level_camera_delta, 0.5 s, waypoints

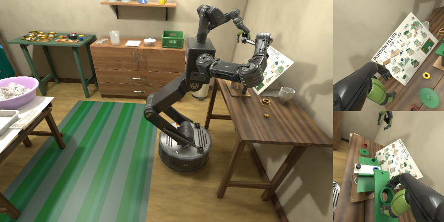R 572 436 1077, 0 100 1, 63 0 78, 45, tips 14 15 124, 24 75 125, 6 75 125, -10 43 56, -22 42 51. L 644 399 1542, 2 100 2, -94 1 35, 38, tips 15 -20 125, 24 -73 125, 7 -73 125, -10 -40 66, -22 -39 60. Base. Camera 1476, 2 60 80, 100 -3 0

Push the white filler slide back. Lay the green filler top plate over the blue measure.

R520510616501492500485t502517497i499491499m500493498r500499501l500500500 L632490537499479501501t500500499i500500500m500500500l500500500 B500500500
